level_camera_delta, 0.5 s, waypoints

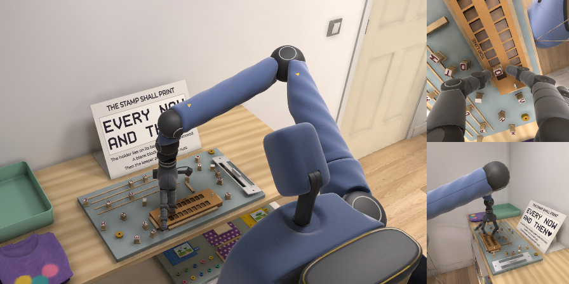R -88 1244 1294, 1 100 -2, 10 -2 -99, 77, tips 0 -24 177, 15 25 178, -15 126 155. Base. Camera 1310, 4 60 80, 100 -6 0

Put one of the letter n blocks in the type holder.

R499487500500500500497t500503500i500501500m500500500 B500500500
